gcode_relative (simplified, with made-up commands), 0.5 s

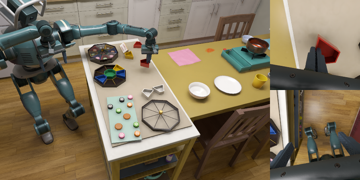R 352 21 254, 0 0 -100, 0 -100 0, 110. L 461 611 99, 0 1 -100, -57 -82 -1, 2. Base. Camera 1279 -212 937, -54 47 -70, 62 78 5

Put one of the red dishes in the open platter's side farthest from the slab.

T2 G91 G1 X-53.6 Y-72.8 Z1.7 A-0.1 B0.0 C36.7 S0.0
